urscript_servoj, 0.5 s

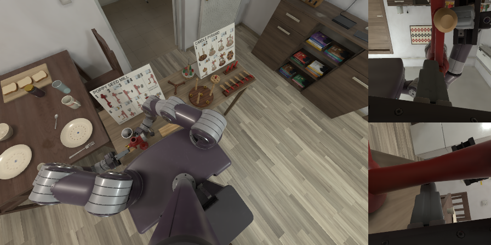R joints -24 101 11 55 -93 -79 108, 322 167 59, -40 90 -20, 1 22 98, 0. L joints 47 85 32 62 -138 -92 -11, 279 203 127, -1 -100 2, 98 0 20, 0. Torso joints 842. Base. Camera -11 -29 911, 30 -20 -93, -56 -83 0
servoj([-0.4171, 1.7695, 0.1874, 0.9663, -1.6149, -1.3734, 1.8860]) # right
rq_move(255) # right
servoj([0.8236, 1.4912, 0.5608, 1.0737, -2.4005, -1.6051, -0.1942]) # left
rq_move(255) # left
set_torso([0.842])
set_base([0.000, 0.000, 0.0000])

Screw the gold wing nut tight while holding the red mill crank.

servoj([0.8026, 1.4234, 0.5599, 1.1155, -2.3790, -1.6256, -0.1721]) # left
rq_move(116) # left
set_base([0.000, 0.000, -0.0001])
